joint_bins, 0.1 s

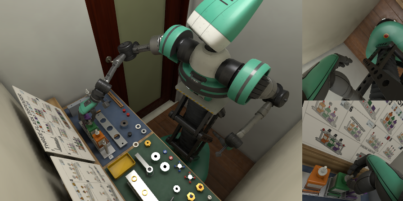R joints 47 59 -49 104 36 -70 60, 553 -311 1022, 8 1 -100, 94 -32 8, 13, tips 15 33 124, 25 61 126, 6 61 125, -10 42 56, -22 42 51. L joints -57 16 9 135 -149 103 -89, 26 209 834, -37 -74 -56, 25 -66 71, 96, tips 15 12 123, 21 -106 124, 4 -106 125, -13 -107 122, -28 -104 102. Torso joints 369. Base. Camera 716 332 1846, -45 -47 -76, -72 70 0

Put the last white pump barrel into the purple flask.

127 134 131 132 132 127 128 60 128 128 128 128 128 128 128 126 129 128 127 132 129 127 131 128 128 128 128 128 128 128 255 128 128 128 128 128 128 128 128 128 128 128 128 128 128 128 128 128 128 128
